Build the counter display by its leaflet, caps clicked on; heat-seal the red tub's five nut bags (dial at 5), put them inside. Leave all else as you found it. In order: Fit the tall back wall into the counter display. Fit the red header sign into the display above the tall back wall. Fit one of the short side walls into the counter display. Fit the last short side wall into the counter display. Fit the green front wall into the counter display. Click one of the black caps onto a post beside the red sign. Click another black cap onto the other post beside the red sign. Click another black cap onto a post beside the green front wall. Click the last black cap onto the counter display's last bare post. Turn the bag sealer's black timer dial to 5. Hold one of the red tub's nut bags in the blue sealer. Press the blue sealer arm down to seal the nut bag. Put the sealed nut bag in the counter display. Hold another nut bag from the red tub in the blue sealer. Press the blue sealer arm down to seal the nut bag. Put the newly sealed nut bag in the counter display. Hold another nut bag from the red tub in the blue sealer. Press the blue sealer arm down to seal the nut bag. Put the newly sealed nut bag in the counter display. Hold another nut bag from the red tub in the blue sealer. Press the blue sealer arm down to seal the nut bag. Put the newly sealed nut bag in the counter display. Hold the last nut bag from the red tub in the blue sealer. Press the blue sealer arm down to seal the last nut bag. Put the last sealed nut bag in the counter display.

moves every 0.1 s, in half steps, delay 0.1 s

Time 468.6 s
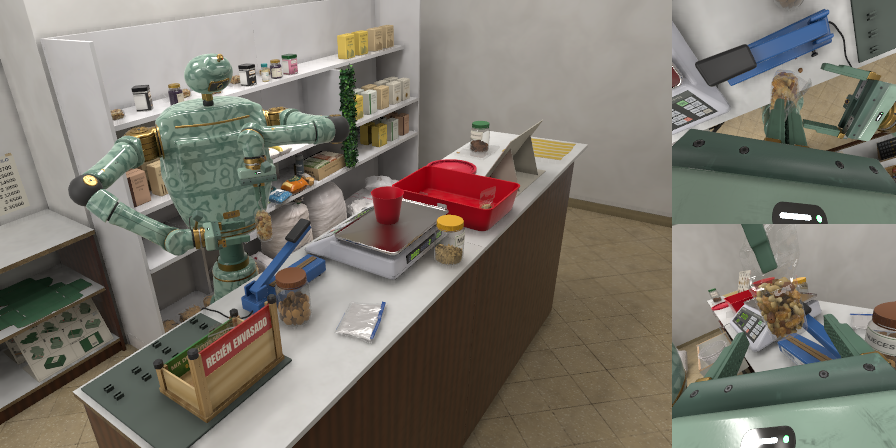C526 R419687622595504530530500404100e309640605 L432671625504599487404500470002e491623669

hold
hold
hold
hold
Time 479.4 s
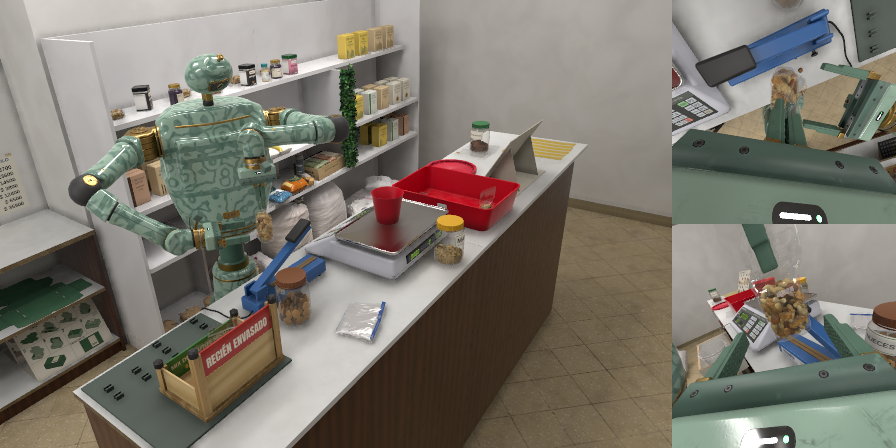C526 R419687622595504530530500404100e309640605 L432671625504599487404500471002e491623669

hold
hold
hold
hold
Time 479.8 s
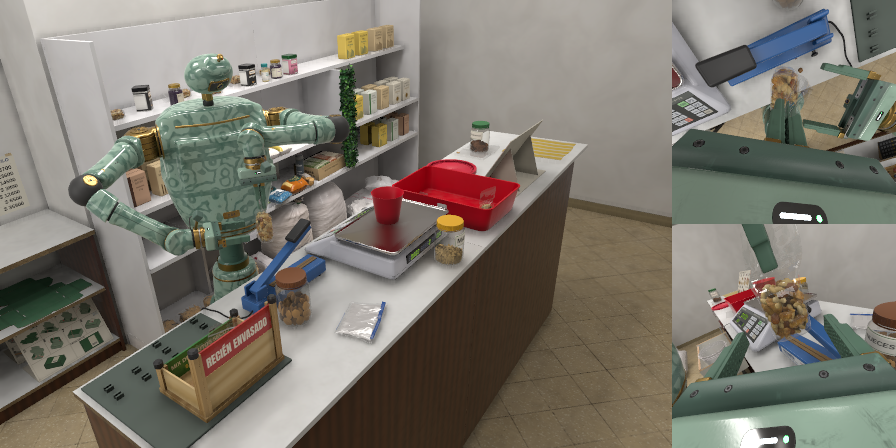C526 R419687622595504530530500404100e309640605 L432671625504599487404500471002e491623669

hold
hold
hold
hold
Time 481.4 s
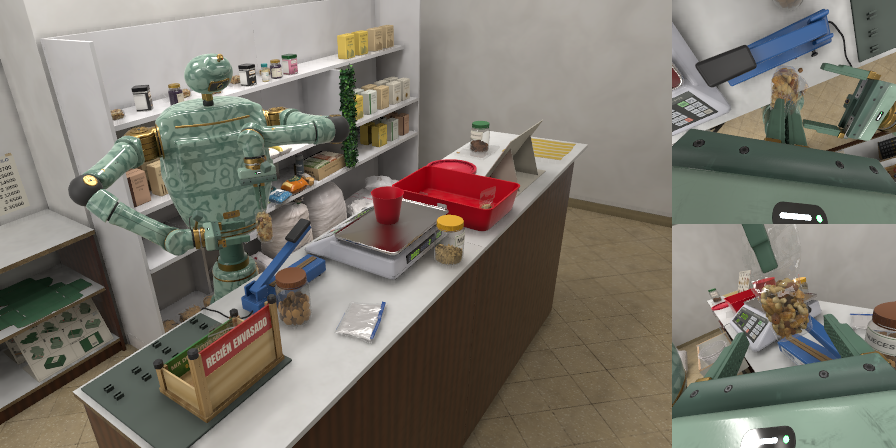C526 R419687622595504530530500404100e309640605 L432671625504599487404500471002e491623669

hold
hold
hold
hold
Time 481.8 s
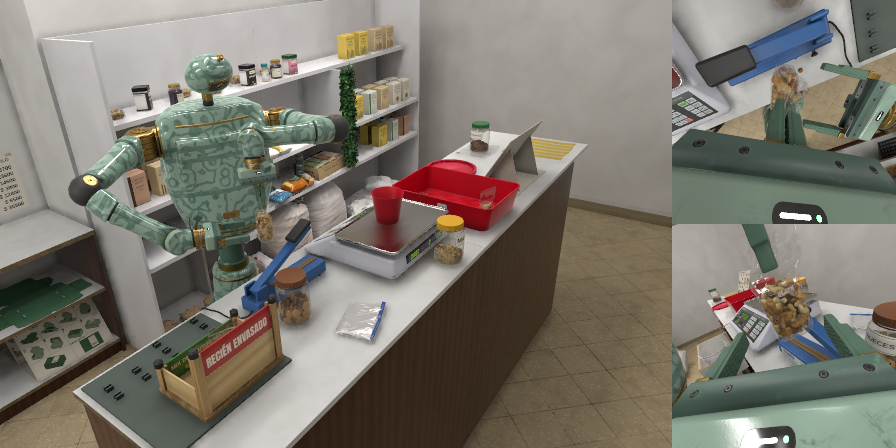C526 R419687622595504530530500404100e309640605 L432671625504599487404500471002e491623669

hold
hold
hold
hold
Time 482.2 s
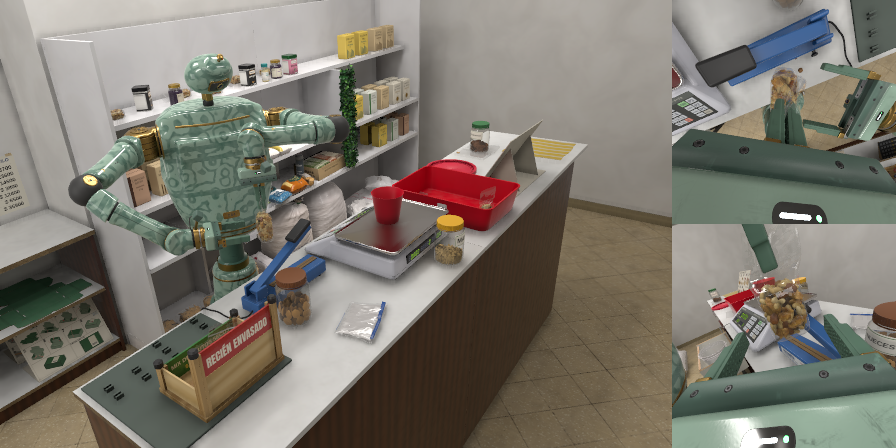C526 R419687622595504530530500404100e309640605 L432671625504599487404500471002e491623669

hold
hold
hold
hold
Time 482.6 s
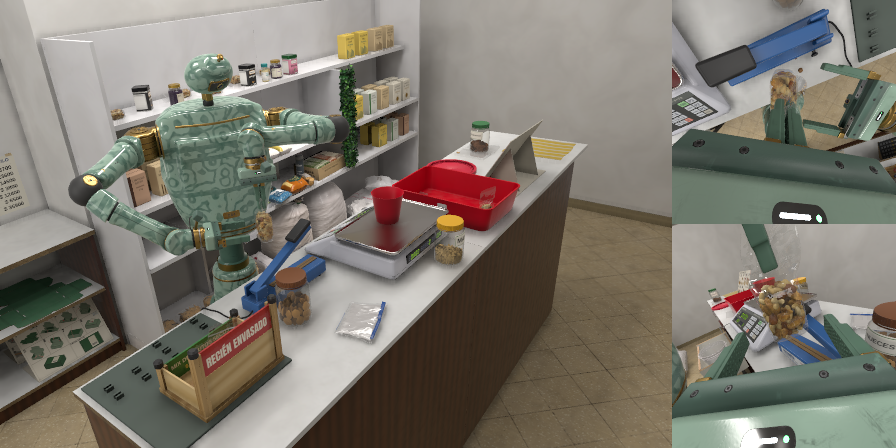C526 R419687622595504530530500404100e309640605 L432671625504599487404500471002e491623669

hold
hold
hold
hold
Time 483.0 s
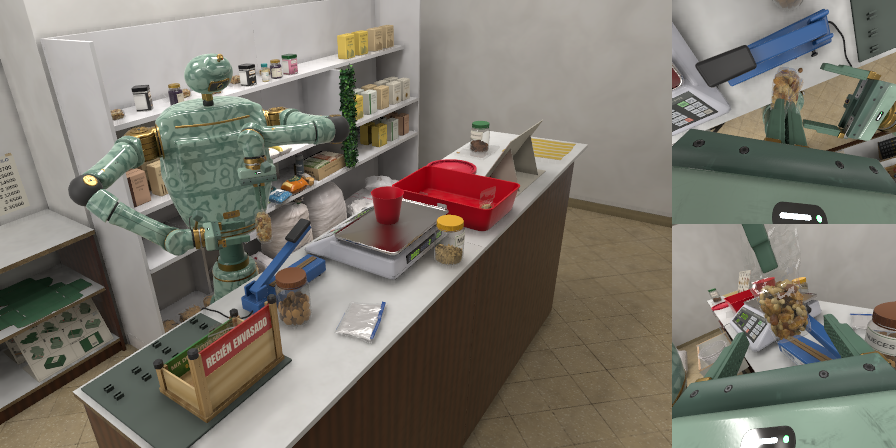C526 R419687622595504530530500404100e309640605 L432671625504599487404500471002e491623669

hold
hold
hold
hold
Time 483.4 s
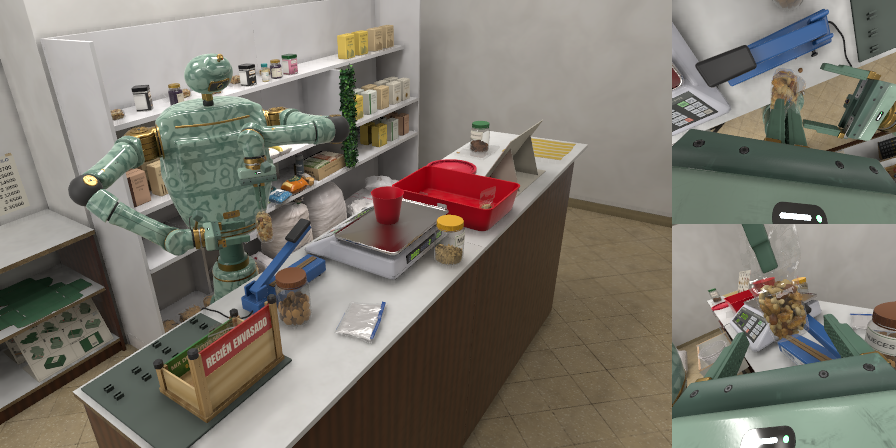C526 R419687622595504530530500404100e309640605 L432671625504599487404500471002e491623669

hold
hold
hold
hold
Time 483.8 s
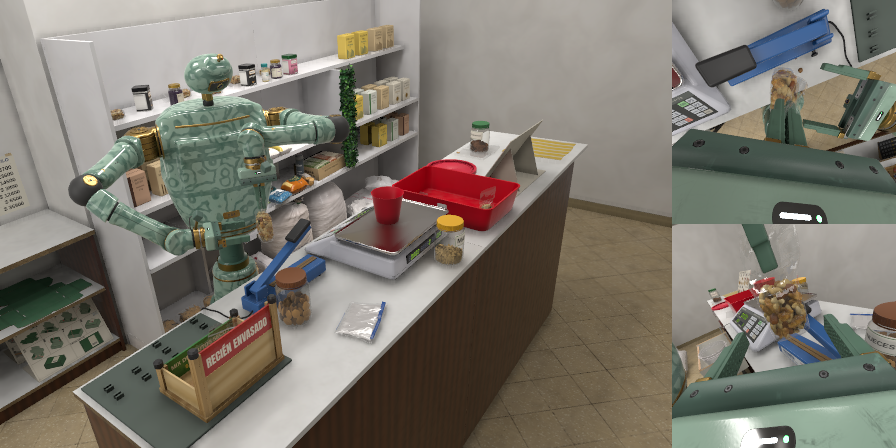C526 R419687622595504530530500404100e309640605 L432671625504599487404500471002e491623669

hold
hold
hold
hold
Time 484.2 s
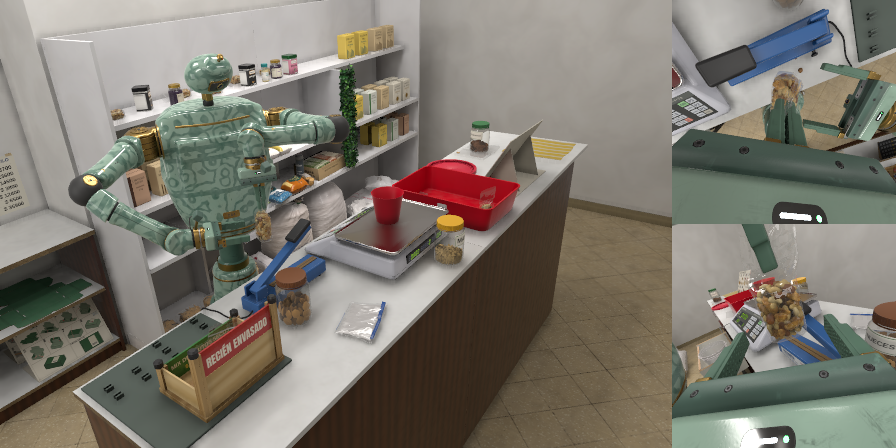C526 R419687622595504530530500404100e309640605 L432671625504599487404500471002e491623669

hold
hold
hold
hold
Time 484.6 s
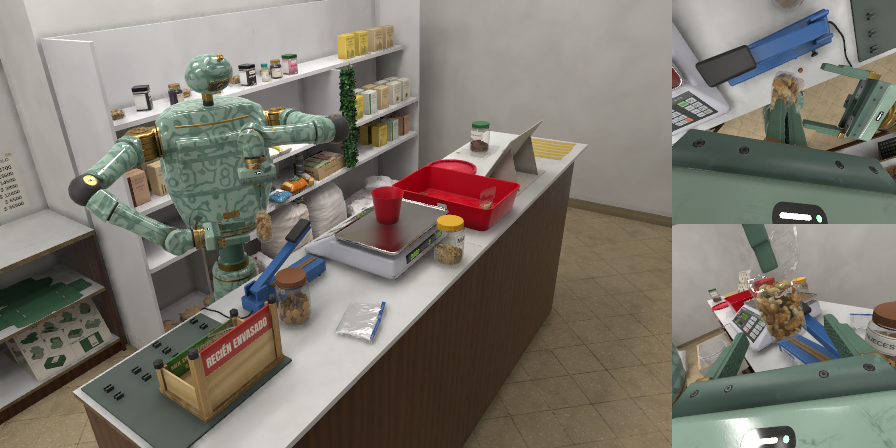C526 R419687622595504530530500404100e309640605 L432671625504599487404500471002e491623669

hold
hold
hold
hold
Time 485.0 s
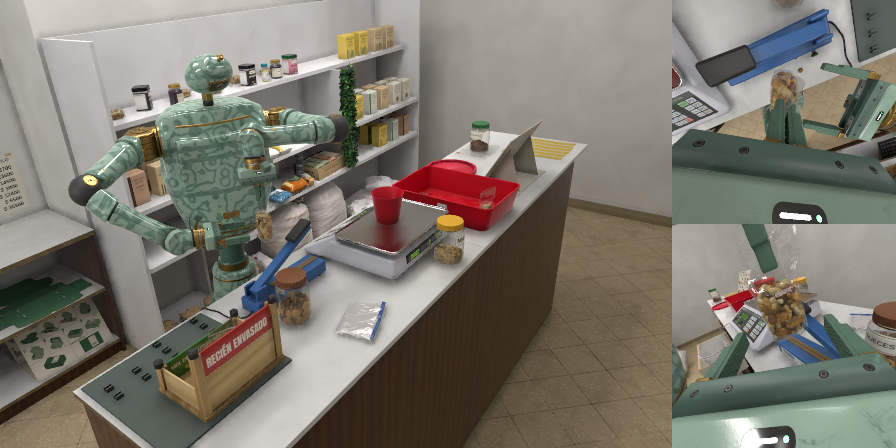C526 R419687622595504530530500404100e309640605 L432671625504599487404500471002e491623669

hold
hold
hold
hold
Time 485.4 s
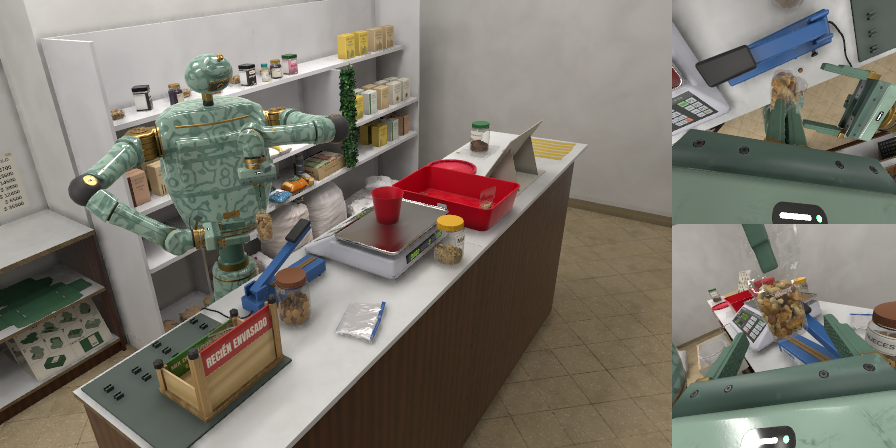C526 R419687622595504530530500404100e309640605 L432671625504599487404500471002e491623669

hold
hold
hold
hold
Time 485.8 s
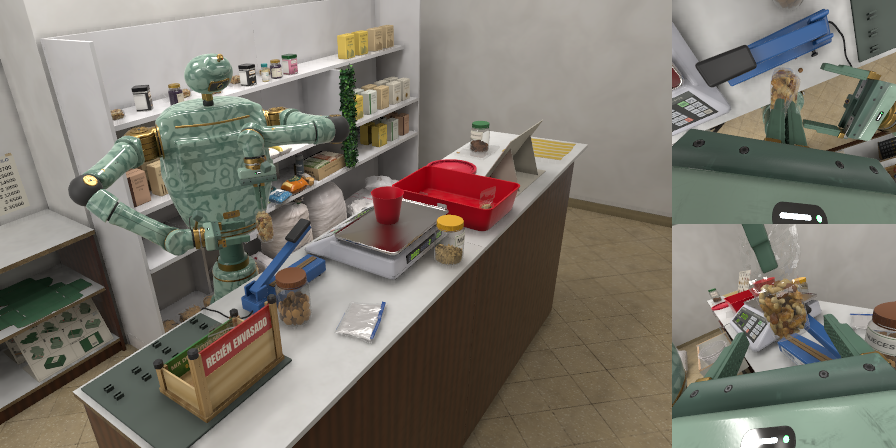C526 R419687622595504530530500404100e309640605 L432671625504599487404500471002e491623669

hold
hold
hold
hold
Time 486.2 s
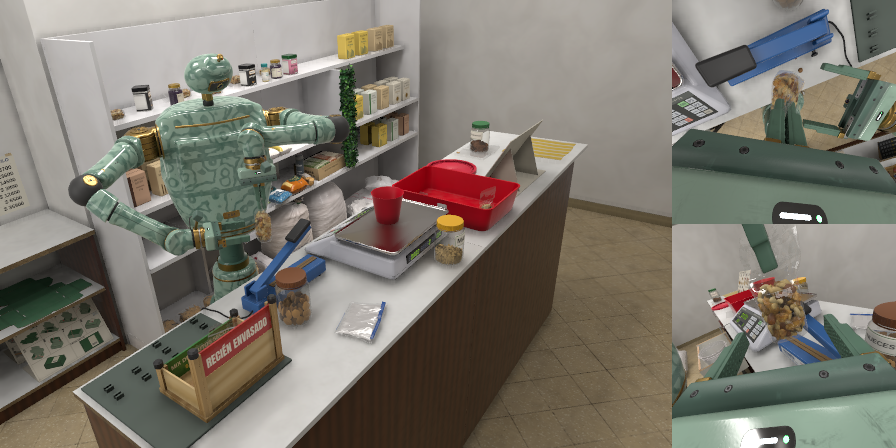C526 R419687622595504530530500404100e309640605 L432671625504599487404500471002e491623669

hold
hold
hold
hold
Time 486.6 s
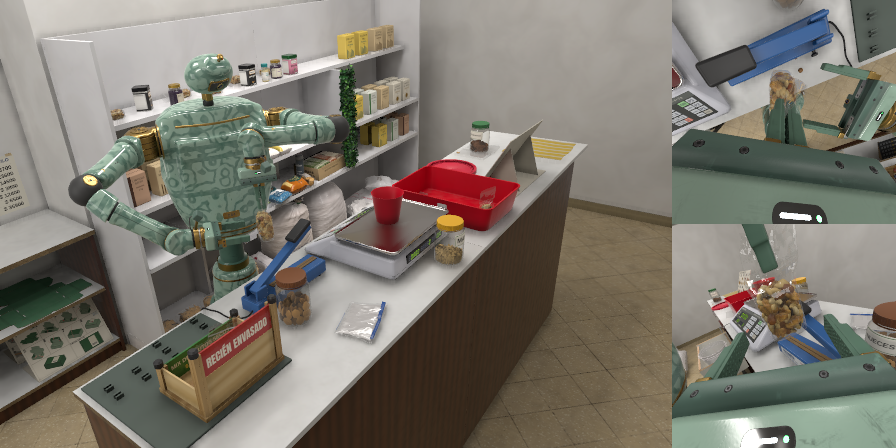C526 R419687622595504530530500404100e309640605 L432671625504599487404500471002e491623669

hold
hold
hold
hold
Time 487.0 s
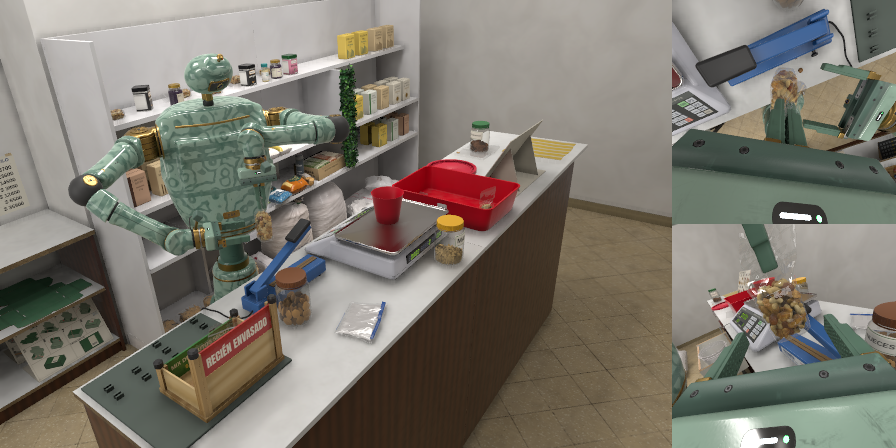C526 R419687622595504530530500404100e309640605 L432671625504599487404500471002e491623669

hold
hold
hold
hold
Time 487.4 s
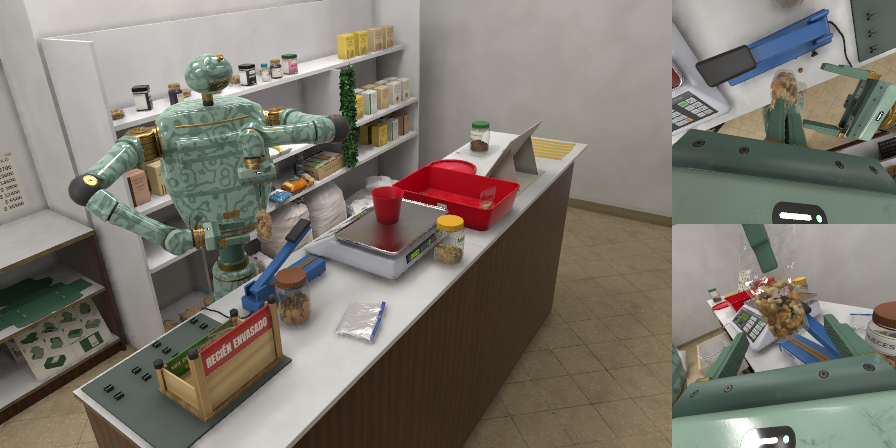C526 R419687622595504530530500404100e309640605 L432671625504599487404500471002e491623669

hold
hold
hold
hold
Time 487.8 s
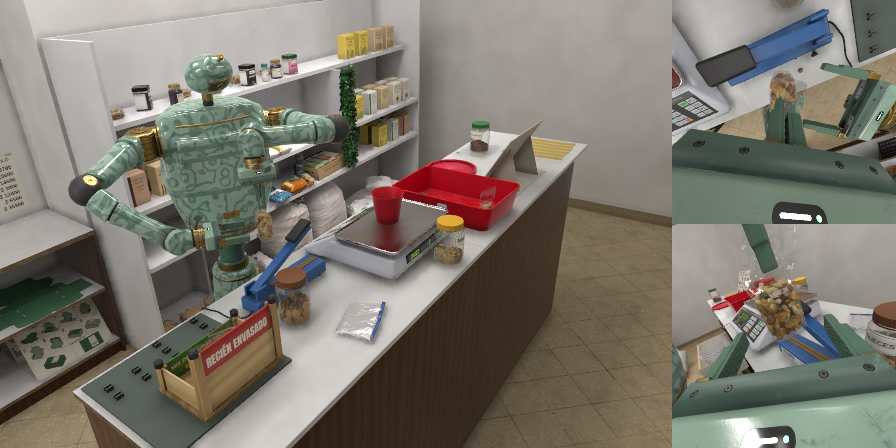C526 R419687622595504530530500404100e309640605 L432671625504599487404500471002e491623669

hold
hold
hold
hold
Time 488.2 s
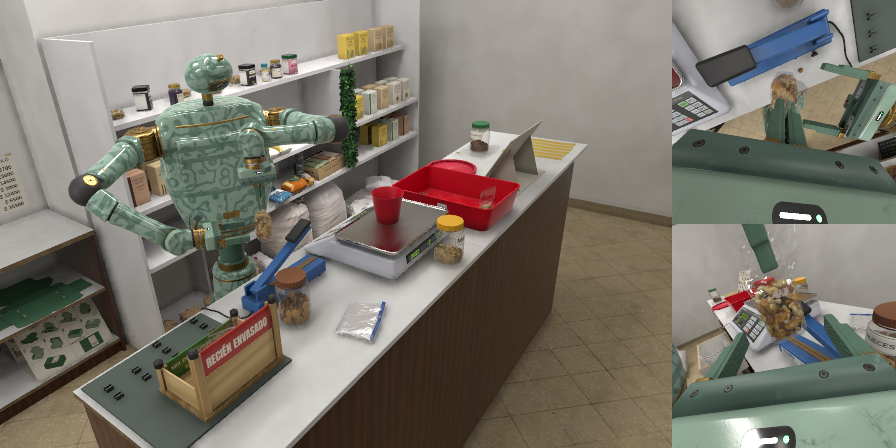C526 R419687622595504530530500404100e309640605 L432671625504599487404500471002e491623669

hold
hold
hold
hold
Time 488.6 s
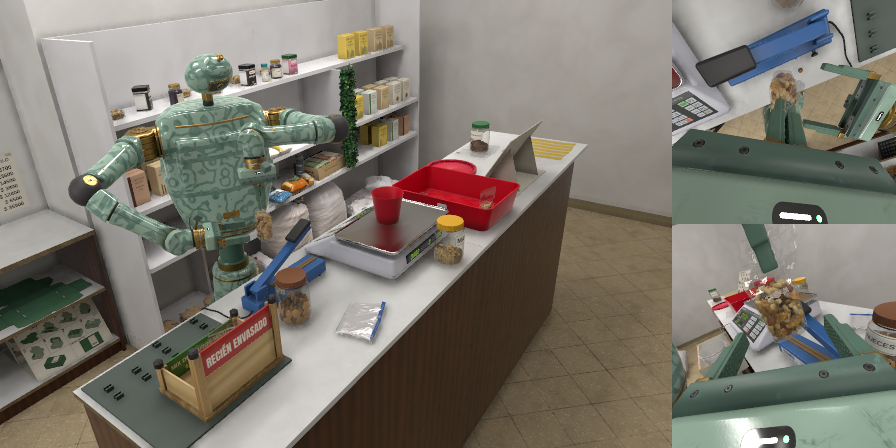C526 R419687622595504530530500404100e309640605 L432671625504599487404500471002e491623669

hold
hold
hold
hold
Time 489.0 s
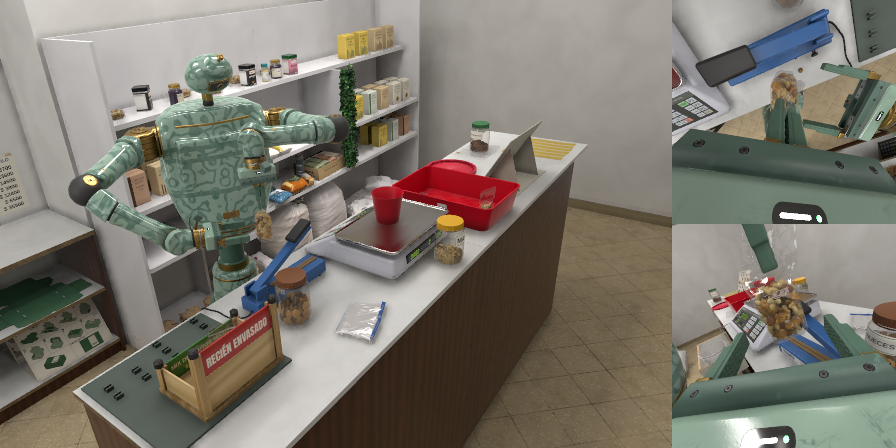C526 R419687622595504530530500404100e309640605 L432671625504599487404500471002e491623669

hold
hold
hold
hold
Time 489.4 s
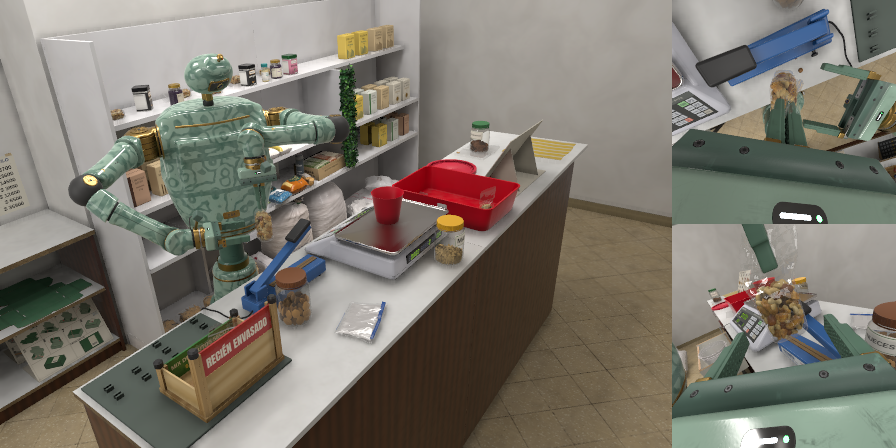C526 R419687622595504530530500404100e309640605 L432671625504599487404500471002e491623669

hold
hold
hold
hold
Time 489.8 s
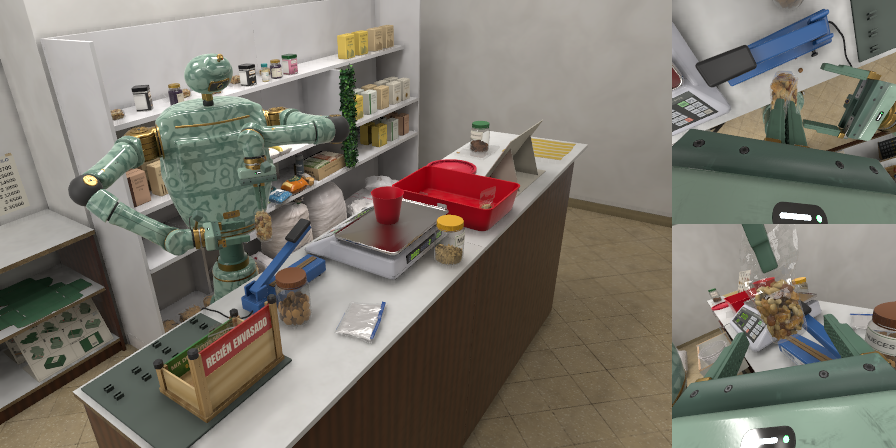C526 R419687622595504530530500404100e309640605 L432671625504599487404500471002e491623669

hold
hold
hold
hold
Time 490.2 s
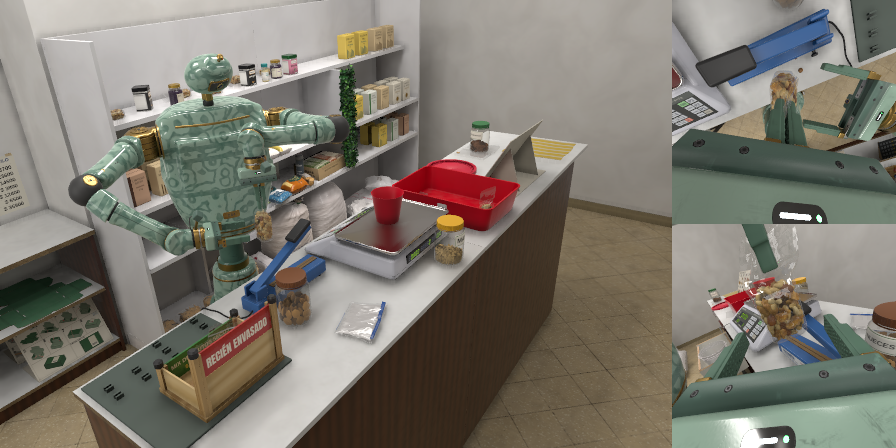C526 R419687622595504530530500404100e309640605 L432671625504599487404500471002e491623669

hold
hold
hold
hold
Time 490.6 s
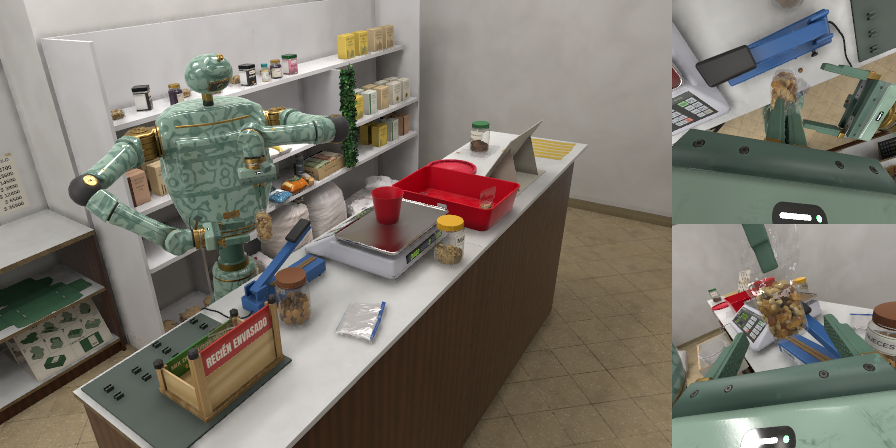C526 R419687622595504530530500404100e309640605 L432671625504599487404500471002e491623669

hold
hold
hold
hold
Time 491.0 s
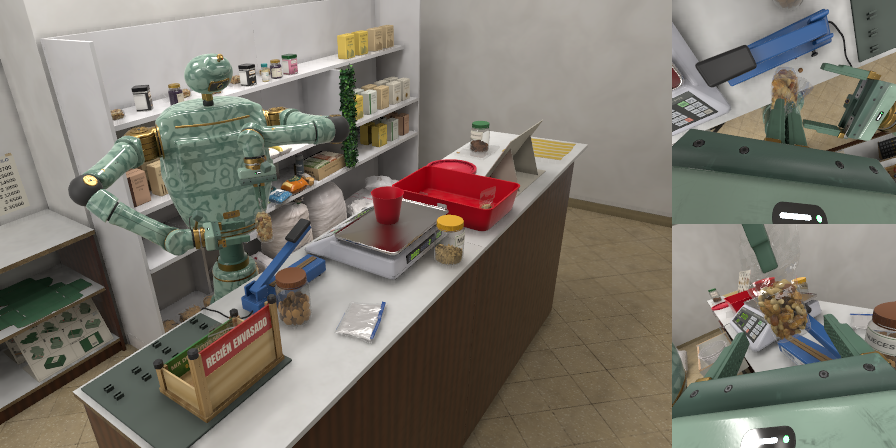C526 R419687622595504530530500404100e309640605 L432671625504599487404500471002e491623669

hold
hold
hold
hold
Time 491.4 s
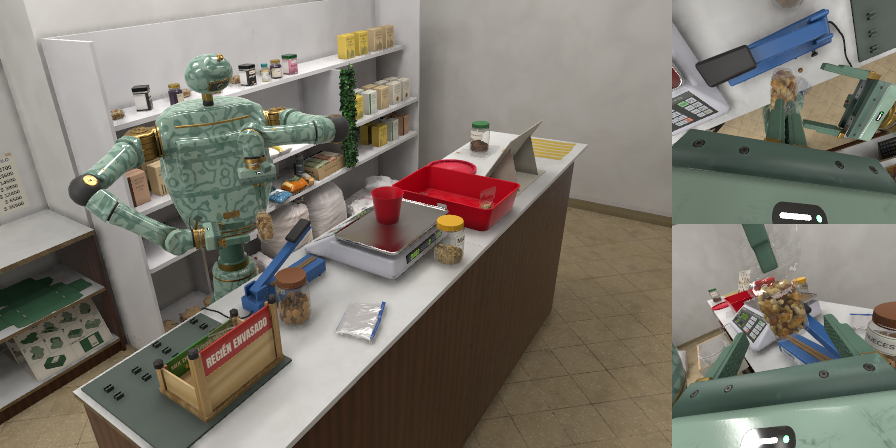C526 R419687622595504530530500404100e309640605 L432671625504599487404500471002e491623669

hold
hold
hold
R504500502
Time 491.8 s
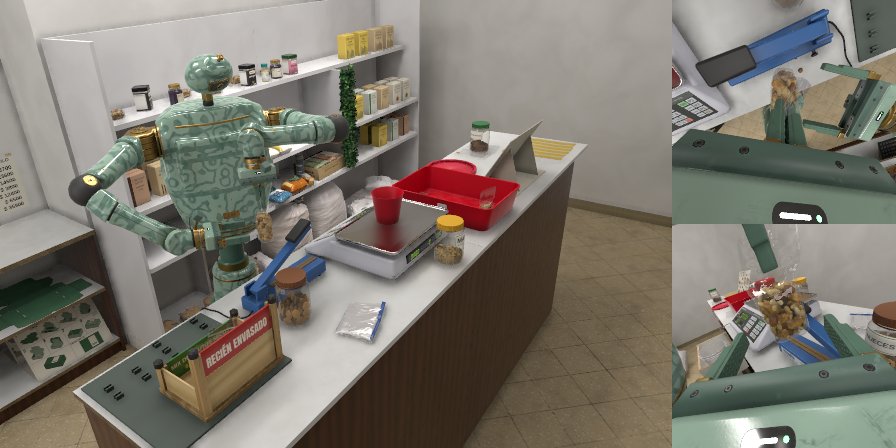C526 R419687622595504530530500404100e309640605 L432671625504599487404500471002e491623669

R525498509
R551496517
R569494524
R573494524500502500500e554522495
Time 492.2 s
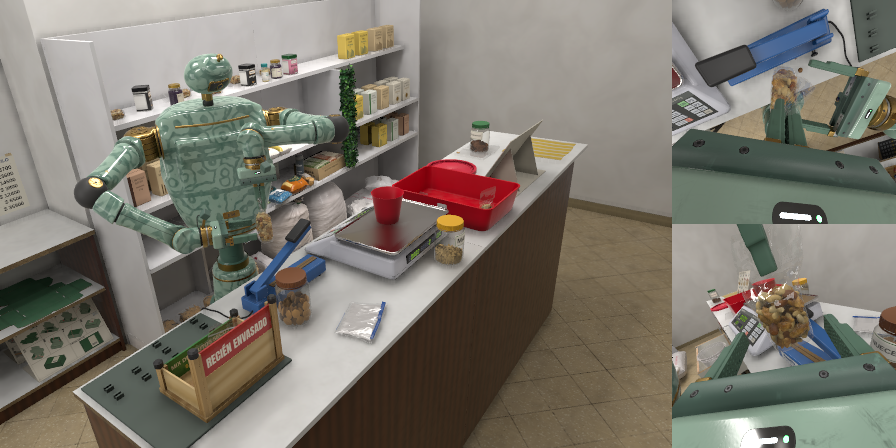C526 R428687625595503530530500405100e315643605 L432671625504599487404500471002e491623669

R565496522
R551496519
R527496510
R510498505
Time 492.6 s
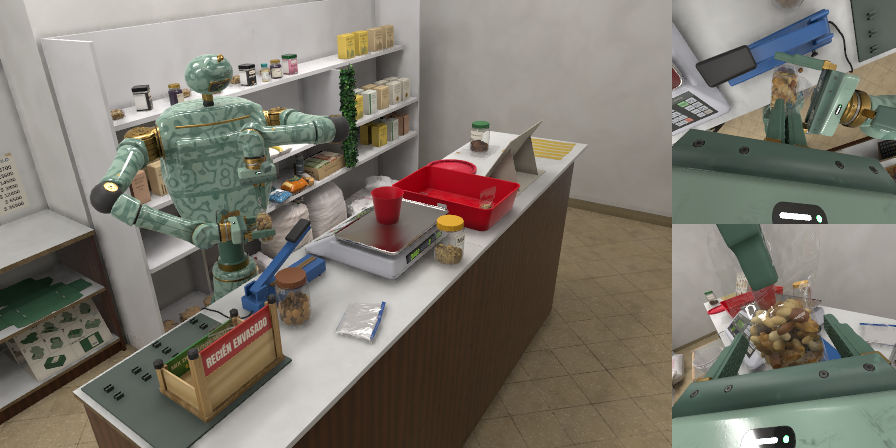C526 R439686628596503529529500404100e324646604 L432671625504599487404500471002e491623669

hold
R498500502500500500460
R498500500500500500460
R500500500500500500473
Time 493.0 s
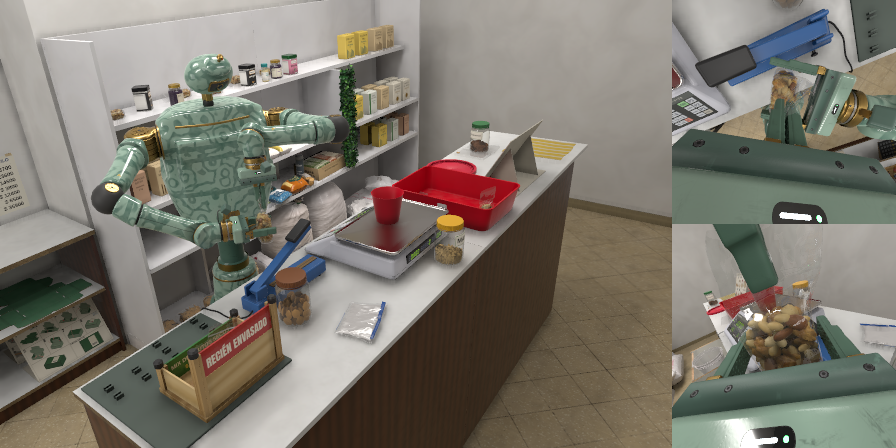C526 R439686628596503529529500404060e324647604 L432671625504599487404500471002e491623669

hold
R500498502500500500497
hold
L500500502500500500538
